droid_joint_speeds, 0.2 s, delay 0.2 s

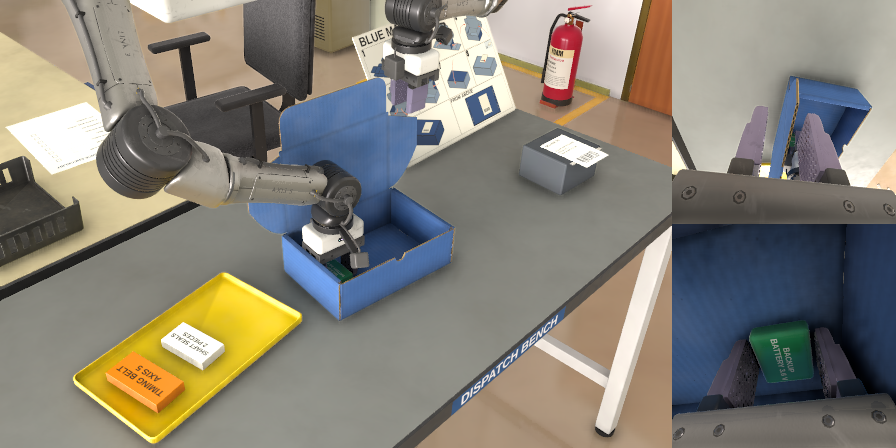R joints 54 18 -109 90 52 -65 -90, 369 -34 839, 0 0 -100, -4 -100 0, 54. L joints 37 53 -65 141 57 -100 -13, 289 206 1062, -2 1 -100, 100 -2 -2, 30. Torso joints 530. Base. Camera 1162 -639 1648, -65 50 -58, 62 78 -2

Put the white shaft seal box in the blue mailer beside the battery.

[0.23, 0.11, 0.07, 0.43, 0.13, -0.25, 0.15, 0.43, 0.00, 0.00, 0.01, 0.01, 0.01, -0.01, 0.01, 0.68, -0.005, 0.000, 0.000, 0.00]
